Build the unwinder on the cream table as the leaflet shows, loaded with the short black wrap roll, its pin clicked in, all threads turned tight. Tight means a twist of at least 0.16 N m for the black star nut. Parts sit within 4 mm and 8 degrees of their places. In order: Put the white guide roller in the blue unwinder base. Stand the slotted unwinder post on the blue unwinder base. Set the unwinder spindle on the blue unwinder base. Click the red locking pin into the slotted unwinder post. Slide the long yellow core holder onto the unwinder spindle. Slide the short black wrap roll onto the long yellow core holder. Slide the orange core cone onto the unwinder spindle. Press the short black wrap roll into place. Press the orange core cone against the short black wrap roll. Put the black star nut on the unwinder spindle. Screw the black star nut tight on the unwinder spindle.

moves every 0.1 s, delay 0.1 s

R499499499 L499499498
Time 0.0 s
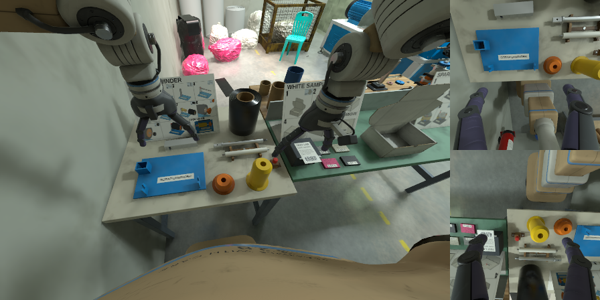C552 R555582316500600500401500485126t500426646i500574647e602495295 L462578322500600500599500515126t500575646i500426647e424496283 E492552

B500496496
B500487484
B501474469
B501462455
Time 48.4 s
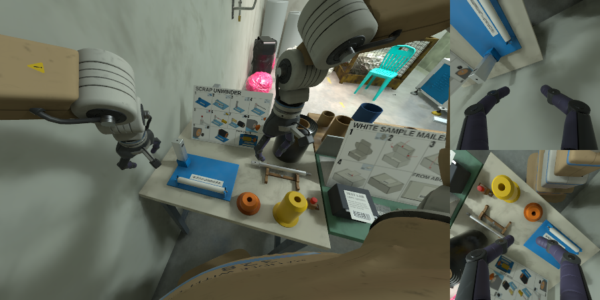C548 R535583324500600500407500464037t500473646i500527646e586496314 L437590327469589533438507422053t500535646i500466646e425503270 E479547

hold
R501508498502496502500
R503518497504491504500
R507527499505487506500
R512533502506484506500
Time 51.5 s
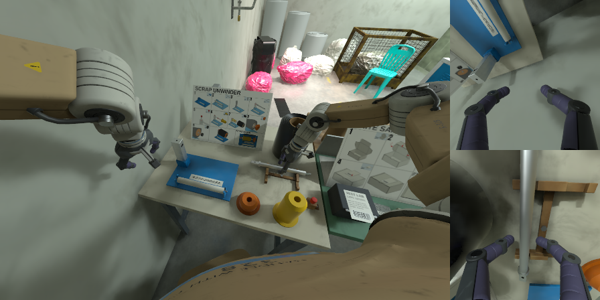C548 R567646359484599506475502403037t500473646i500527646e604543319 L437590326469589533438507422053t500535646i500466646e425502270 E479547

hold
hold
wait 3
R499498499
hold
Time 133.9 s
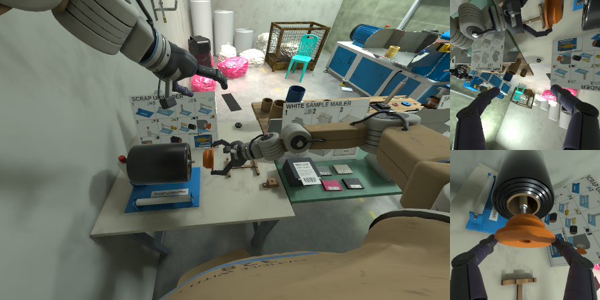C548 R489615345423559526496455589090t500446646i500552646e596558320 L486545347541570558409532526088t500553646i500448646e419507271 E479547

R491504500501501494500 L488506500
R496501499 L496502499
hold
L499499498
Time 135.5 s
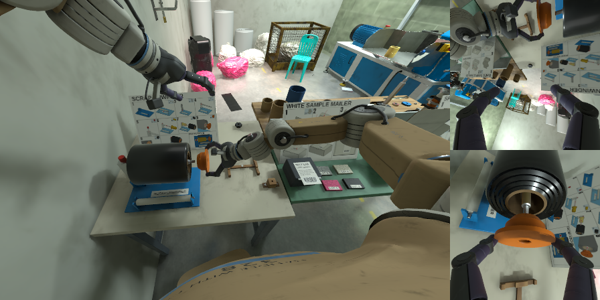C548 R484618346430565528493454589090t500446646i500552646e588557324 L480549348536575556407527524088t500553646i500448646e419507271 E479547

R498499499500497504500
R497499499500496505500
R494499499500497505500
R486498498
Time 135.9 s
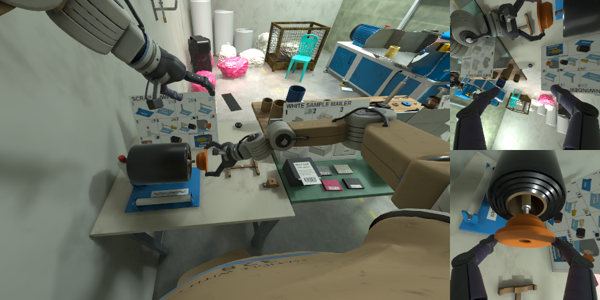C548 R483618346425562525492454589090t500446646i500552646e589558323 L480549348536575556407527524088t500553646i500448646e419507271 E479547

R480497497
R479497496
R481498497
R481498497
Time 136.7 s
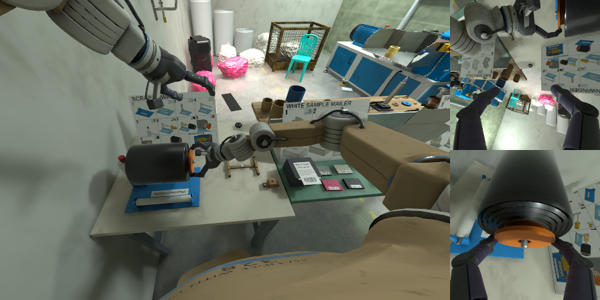C548 R468618345424561524492454589090t500445646i500552647e577561325 L480549348536575556407527524088t500553646i500448646e419507271 E479547

R496497498
R497498497
hold
hold
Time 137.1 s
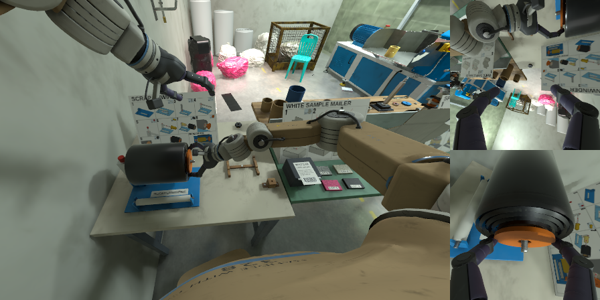C548 R467617345425561525493454589090t500445646i500552646e574562325 L480549348536575556407527524088t500553646i500448646e418507271 E479547

hold
R498498497t500524499i500465496e499497501
R499498497t500508500i500488500e499496501
R500498498t500499500i500501500
Rt500497500i500503500
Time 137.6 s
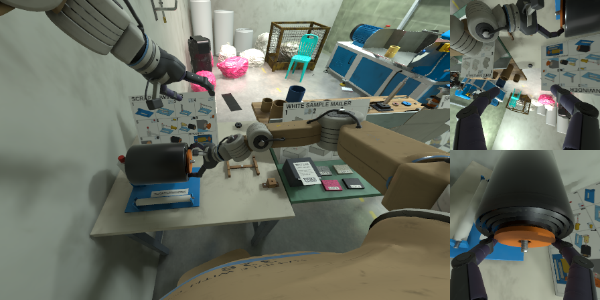C548 R467618345425561525493454589091t500445646i500553646e574561326 L480549348536575556407527524088t500553646i500448646e418507271 E479547

R500498498t500496500i500505500 L500498498500500501500
Rt500487500i500515500 L500498498
R501498498t500489500i500517500
R502499499t500493500i500515499
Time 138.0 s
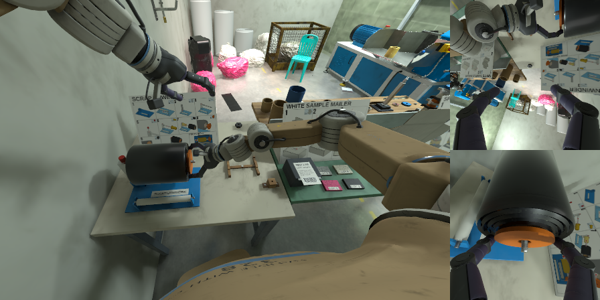C548 R467618345424560525493454589104t500438646i500559647e575561326 L480549349536575555407527524088t500553646i500448646e419507271 E479547

R505499499i500503500
R510499499t500501500i500496500
R517499500
R519499500
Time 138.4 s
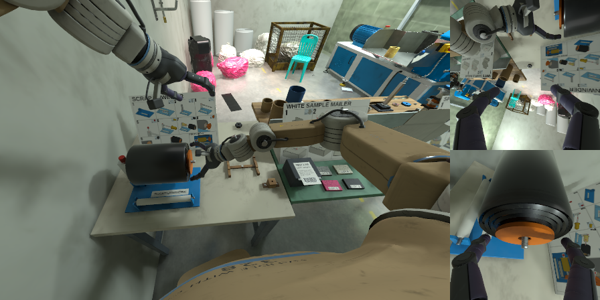C548 R470618345424560525492454589122t500431646i500570646e578561325 L480549349536575555407527524088t500553646i500448646e419507271 E479547

R513499500i500499500
R505499499
R500499499
hold
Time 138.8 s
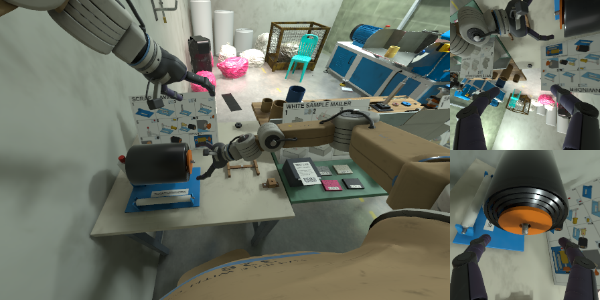C548 R475618345424560525492454589118t500432646i500567646e582561324 L480549349536575556407527524088t500553646i500448646e419507271 E479547

hold
hold
R500499499
hold
R500499499
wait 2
Rt500512500i500488500
hold
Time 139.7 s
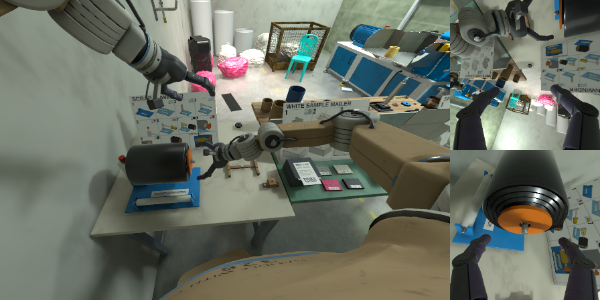C548 R475618346424560525492454589118t500432646i500567646e583561324 L480549349536575556407527524088t500553646i500448646e419507271 E479547

Rt500510500i500488500
Rt500505500i500488500
Rt500504500i500488500
Rt500505500i500488500
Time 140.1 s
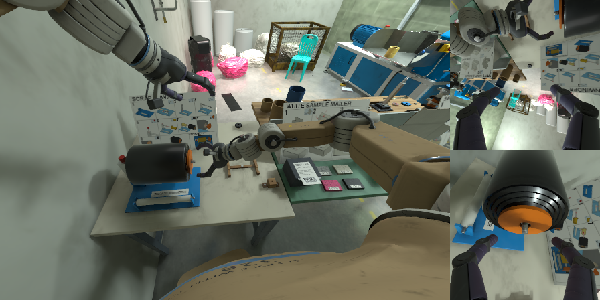C548 R475618346424560525492454589092t500445646i500553647e583561324 L480549349536575556407527524088t500553646i500448646e419507271 E479547

Rt500506500i500488500
Rt500508500i500495500
Rt500509500i500495500
Rt500509500i500496500
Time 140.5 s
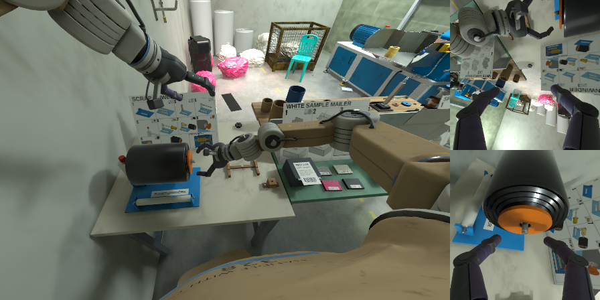C548 R475618346424560525492454589071t500452646i500540647e583561324 L480549349536575556407527524088t500553646i500448646e419507271 E479547

Rt500508500
Rt500501500i500493500
Rt500509499i500482497
Rt500505499i500494499
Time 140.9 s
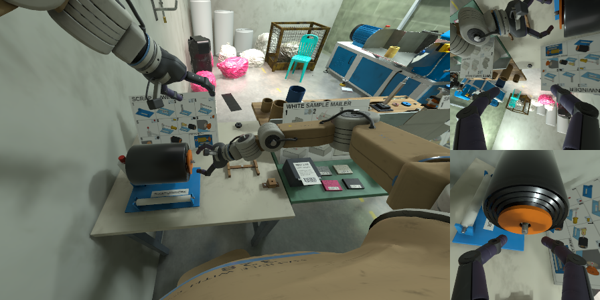C548 R475618346424560525492454589058t500461646i500536647e583561324 L480549349536575556407527524088t500553646i500448646e419507271 E479547

Rt500502500i500505501
hold
Ri500508501
Ri500503500
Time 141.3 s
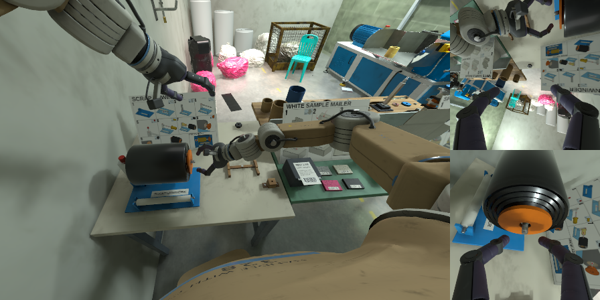C548 R475618346424560525492454589052t500465646i500533647e583561324 L480549349536575556407527524088t500553646i500448646e419507271 E479547

hold
R496499498
R491498497500499500500
R487498497
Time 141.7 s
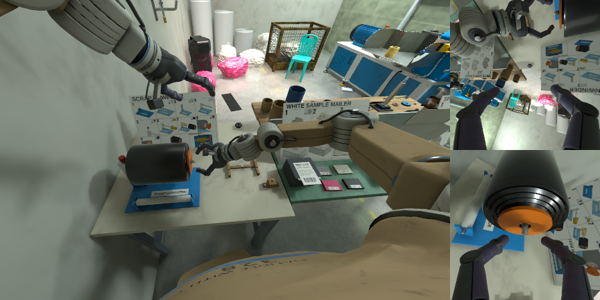C548 R474618345424561524492454589055t500464646i500536647e582561324 L480549349536575556407527524088t500553646i500448646e419507271 E479547

R487498497
R489498497
R490498498
R492498498
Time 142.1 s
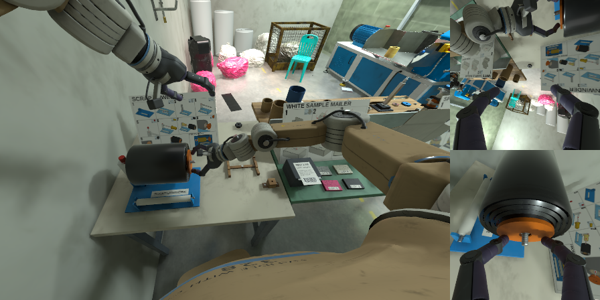C548 R469618345424561524491454589056t500464646i500536647e578561325 L480549349536575556407527524088t500553646i500448646e419507271 E479547

hold
R501498498
R509499499e508497500
R518499500e516495499
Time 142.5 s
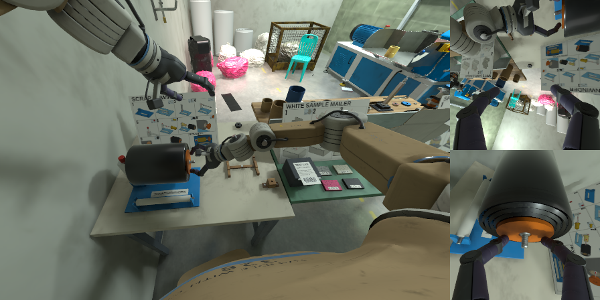C548 R469618345424560524492454589055t500464646i500536647e577562325 L480549348536575556407527524088t500553646i500448646e419507271 E479547

R523499500e520496497
R521499501e517497497
R513500500
R505499500
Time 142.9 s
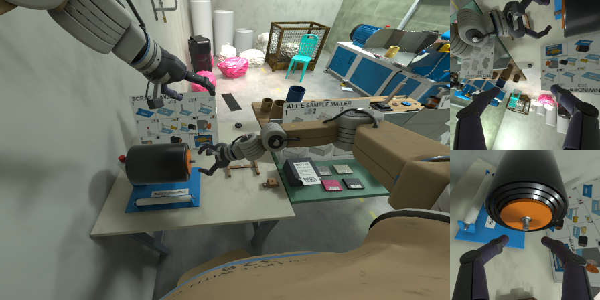C548 R478618346424560524492454589056t500464646i500536647e584560324 L480549349536575556407527524088t500553646i500448646e419506271 E479547

hold
hold
hold
hold
R511490500503496499500t500499500i500501500 L500488494503500500500
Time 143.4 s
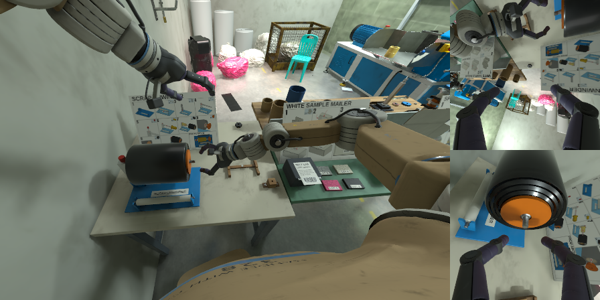C548 R478618346424560524491454589056t500464646i500536647e586559324 L480549349536575556407527524088t500553646i500448646e419506271 E479547

R522481503505491497500 L500475491506500500500
R533475504507487496500t500499500 L500464487508500501500
R540472505509484495500 L500458484509500501500
R546472505509483495500 L498454483511500501500
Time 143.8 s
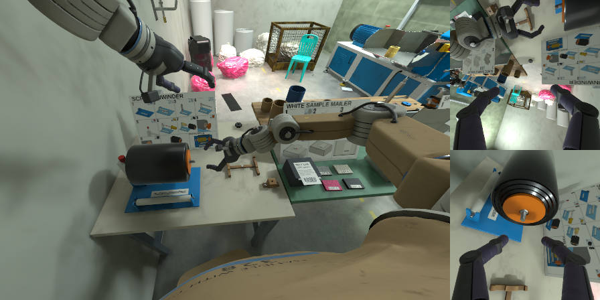C548 R487612347424562520481449584057t500463646i500537647e593554323 L480540346535571561407524526088t500553646i500448646e417503268 E479547

R548475506509483494500 L497454482511500501500
R549478506509483493500e526476487 L495455481510499501500
R550482506508483492500e522477487 L495456480509498500500e495478481
R551486506508483492500e518481488 L499460482504496498500e505474478
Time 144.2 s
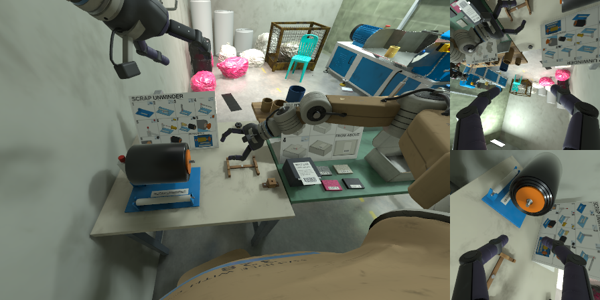C548 R506603350425566511458441569057t500463646i500537647e607544317 L479522340534562571406519529088t500553646i500448646e414495262 E479547

R550492506508483492500 L506469485499494497500e518473480
R550496508507483491500 L518486496494493497500e533479490
R549500508506485491500 L526502506491493497500
R540503507505488492500 L524510510491494498500
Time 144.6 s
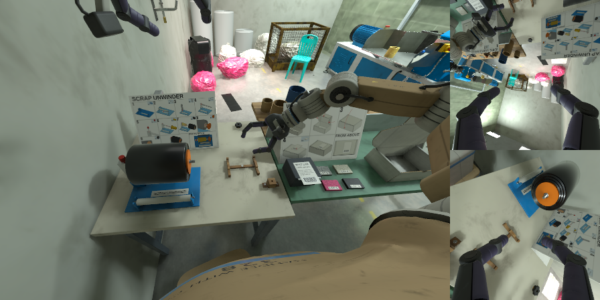C547 R528599353432573501437440549057t500463646i500537647e615537313 L482509335530560574405522521088t500553646i500448646e420484254 E479547

R529504505504490494500 L518510508494496499500
R514502502502494496500 L508505502
L501501499
L498499497500500499500
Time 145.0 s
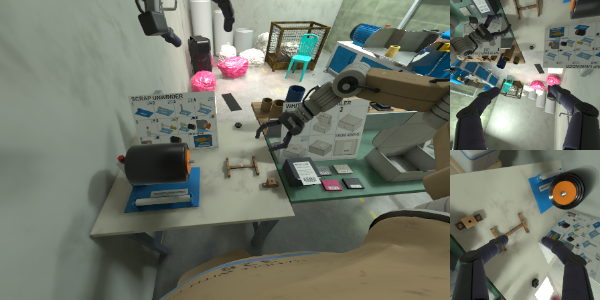C548 R540601355437578497427443536057t500463646i500537647e614535311 L490513338527567569404525513088t500553646i500448646e432484256 E479547

hold
hold
B502499506
B507498518
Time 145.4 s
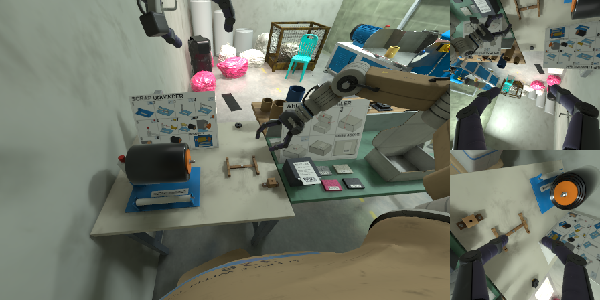C548 R541601356438578496426443536057t500463646i500537647e615535312 L490513338528567569404526513088t500553646i500448646e432484257 E479547

B512497531
B516496543
B521495556
B524494564
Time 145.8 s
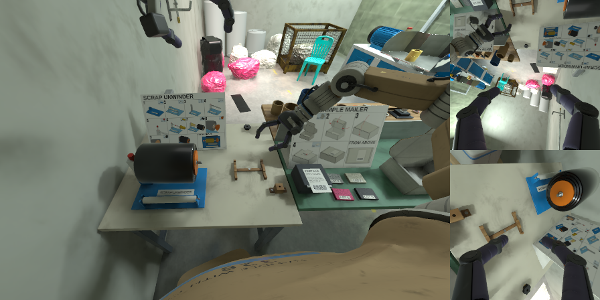C547 R540601356438578496426443536057t500463646i500537647e614535313 L489513339528567569404526513088t500553646i500448646e432484257 E479547

B527494572
B528494576
B529493578
B529493578
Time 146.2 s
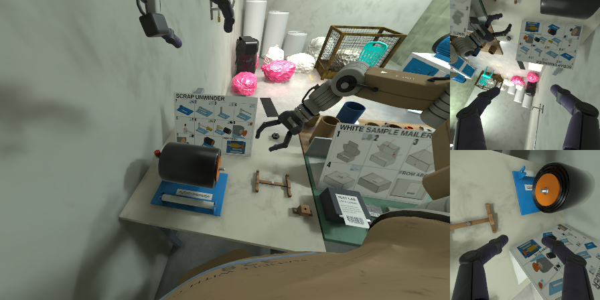C548 R540601356438578496426443536057t500463646i500537647e614535312 L490513339528567569404526513088t500553646i500448646e432484257 E479547

B529494576
B527494571
B523494563
B520495554
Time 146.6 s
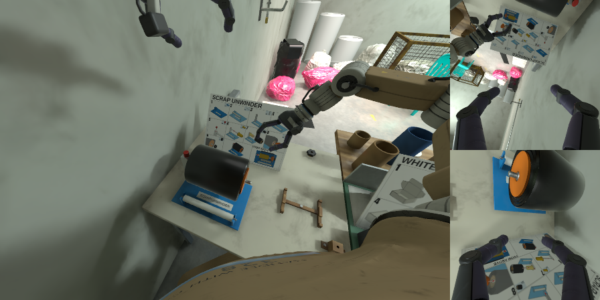C548 R540601355438579496426443536057t500463646i500537647e614535311 L490513338528567569404526513088t500553646i500448646e432484256 E479547

B516496542
B511497530
B506498517
hold
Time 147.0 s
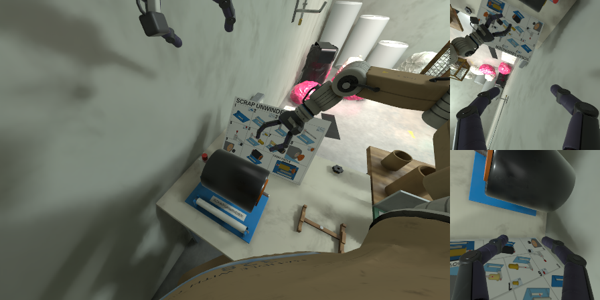C548 R541601355438579496426443536057t500463646i500537647e615535311 L490513338528567569404526513088t500553646i500448646e432484256 E479547

hold
hold
hold
hold
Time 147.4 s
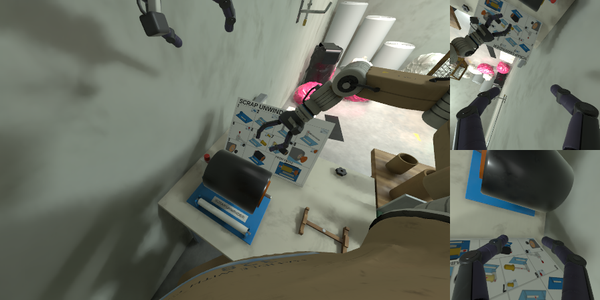C548 R541601355438578497426443536057t500463646i500537647e615535312 L490513338528567569404526513088t500553646i500448646e432484257 E479547

R510505493500500499500
R523511486501499498500
R534516480501499497500
R539519477501499497500
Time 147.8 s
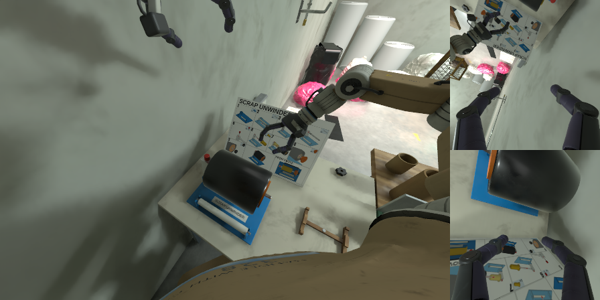C548 R545603353439579497425444536057t500463646i500537647e618536309 L490513338528567569404526513088t500553646i500448646e432484256 E479547

R542521476500498496500
R544522477500498495500
R544521480501498494500
R545521481501498494500
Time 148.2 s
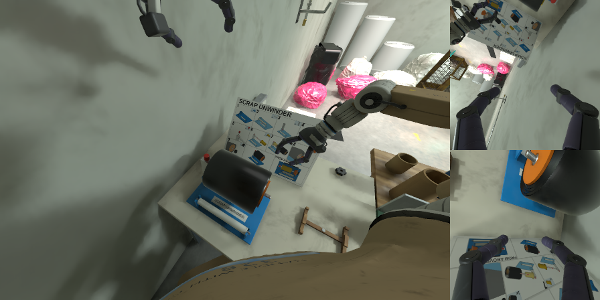C548 R563612345443582496422448533057t500463646i500537647e626538299 L490513339528567569404526513088t500553646i500448646e432484257 E479547

R546520482501498494500
R547519483501498494500
R547517486501498493500
R547517489501497493500
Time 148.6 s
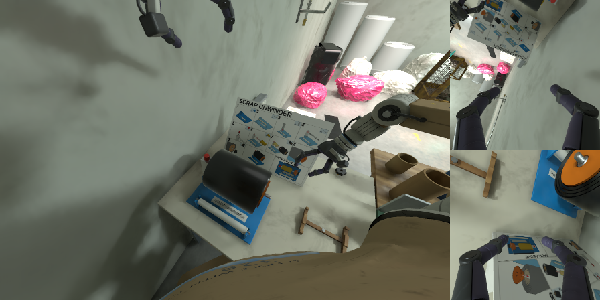C548 R582622338450587496417454530057t500463646i500537647e631539291 L490513339528567569404526513088t500553646i500448646e432484257 E479547

R548517491501497492500
R550517493501498492500
R550515496502498492500
R550514499502498491500
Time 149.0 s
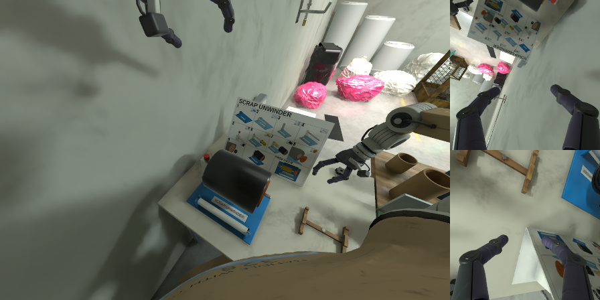C548 R603630334459591496412462527057t500463646i500537647e632540288 L490513339528567569404526513088t500553646i500448646e432484257 E479547

R550512503502497489500
R550511508502497488500
R548509515502498488500
R544506522502498487500e479507534
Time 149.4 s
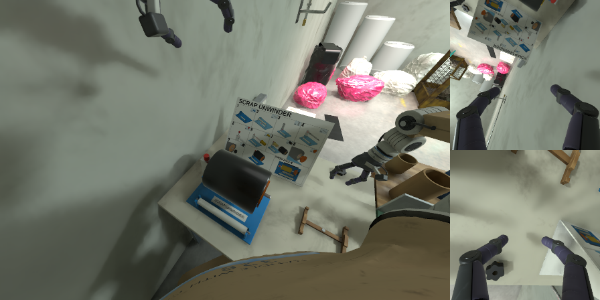C548 R625636336472596497406473522057t500463646i500537647e630541292 L489513339528567569404526513088t500553646i500448646e431484257 E479547

R536502532502497485500
R525496539503497484500
R511494534502498486500
R501493526502499489500
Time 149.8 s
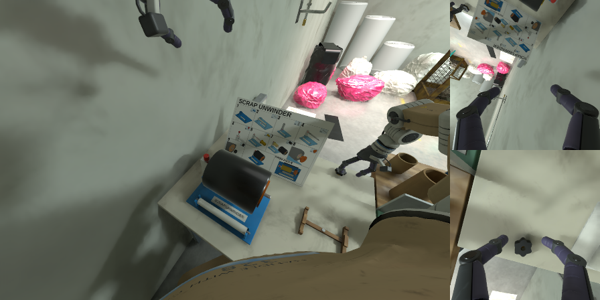C548 R641638348490599498402490518057t500463646i500537647e619545307 L489513339528567569404526513088t500553646i500448646e431484257 E479547

R497495515
R497497505501500497500
hold
hold
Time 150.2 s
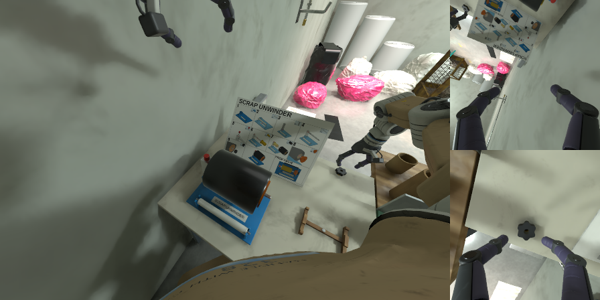C548 R642637356499600500401500517057t500463646i500537647e614546312 L490513338528567569404526513088t500553646i500448646e432484256 E479547

hold
hold
hold
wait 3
R497497497
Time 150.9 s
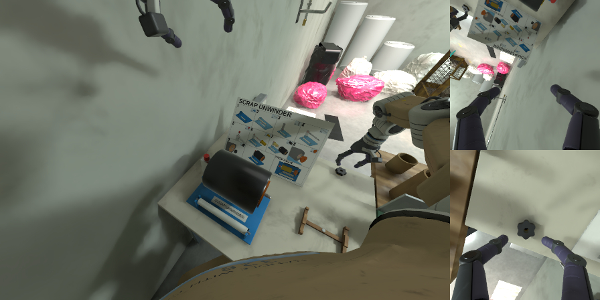C548 R642637356500600500401500517057t500463646i500537647e613546312 L490513338528567569404526513088t500553646i500448646e432484257 E479547

R496497497
hold
hold
R498500497
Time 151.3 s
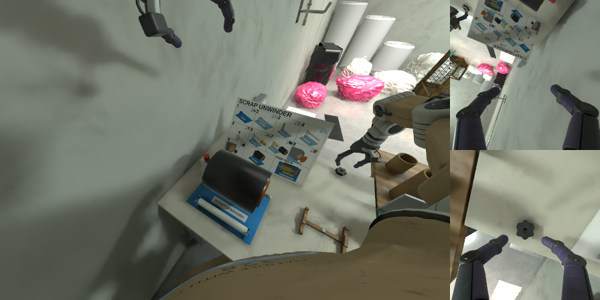C548 R641637356500600500401500517057t500463646i500537647e614545312 L490513338528567569404526513088t500553646i500448646e432484257 E479547

R497512497
R497524497
R497527497
R498523497
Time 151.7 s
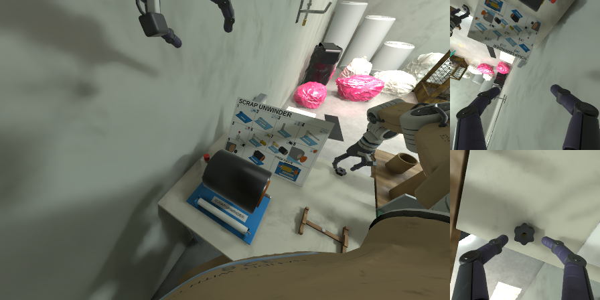C548 R641644356500600500401500517057t500463646i500537647e612549312 L490513339528567569404526513088t500553646i500448646e432484257 E479547

R499512497
R499503498
hold
hold
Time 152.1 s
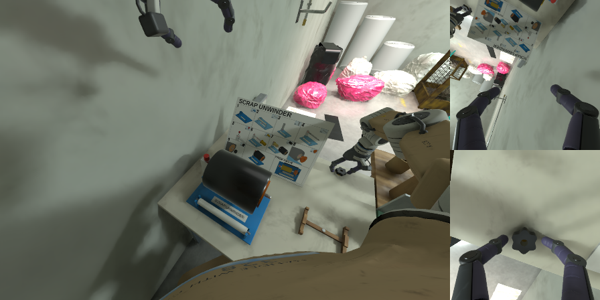C548 R641649356500600500401500517057t500463646i500537647e609555313 L490513338528567569404526513088t500553646i500448646e432484257 E479547

Rt500505500i500495500
hold
Rt500505500i500495500
Rt500505500i500495500
Rt500505500i500495500
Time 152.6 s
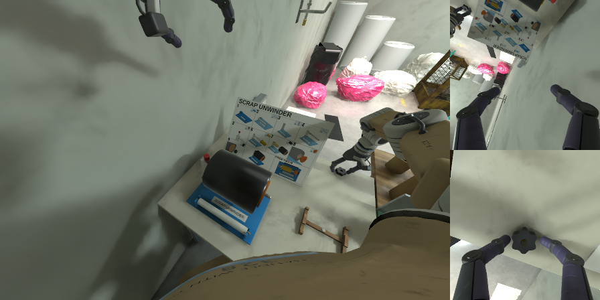C548 R641649356500600500401500517049t500467646i500533647e609555313 L490513338528567569404526513088t500553646i500448646e432484257 E479547

Rt500505500i500495500
Rt500505500i500495500
Rt500505500i500495500
Rt500501500i500499500
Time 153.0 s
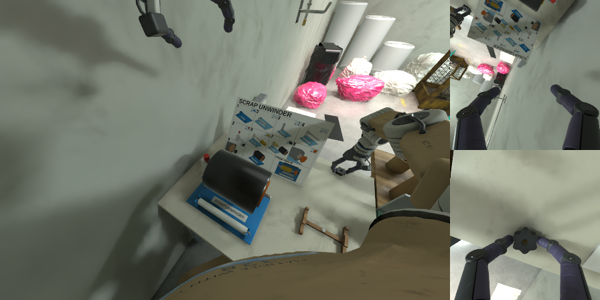C548 R641649356500600500401500517038t500473646i500527647e609555313 L490513338528567569404526513088t500553646i500448646e432484257 E479547

Rt500510497i500484495
Rt500520492i500470488
Rt500528488i500461481
R498495497
R497484495500499500500i500461482
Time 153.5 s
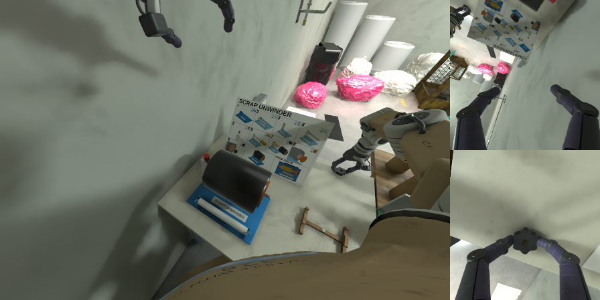C548 R641649356500600500401500517034t500476646i500526646e609555313 L490513338528567569404526513088t500553646i500448646e432484256 E479547

R494471492502498502500
R484464484505495507500i500461481
R474460478507492511500
R468460476509490513500
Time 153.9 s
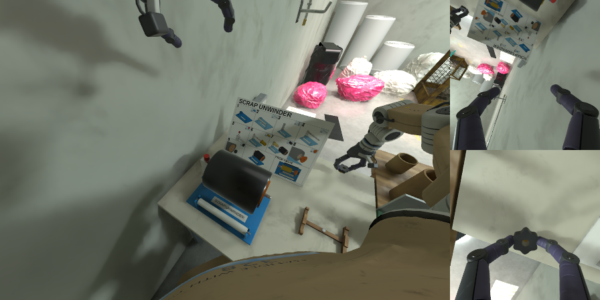C548 R638640353496600503401496513033t500476645i500525646e620545305 L490513338528567569404526513088t500553646i500448646e432484256 E479547

R465462478510489514500
R462466481510489514500
R460468483509489514500
R458470485509489515500
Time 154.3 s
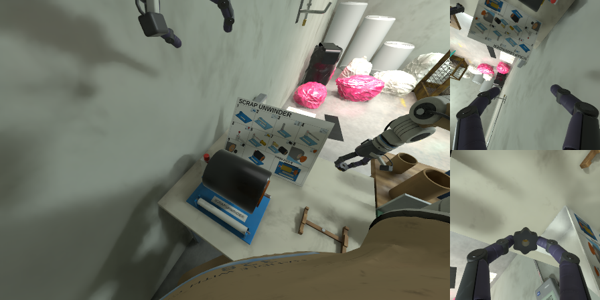C548 R624625346477596516403478497033t500476645i500525646e634539283 L489513339528567569404526513088t500553646i500448646e431484257 E479547

R457472488509489515500
R453473491509489515500
R450475494509489515500
R448478498508489515500e500506495
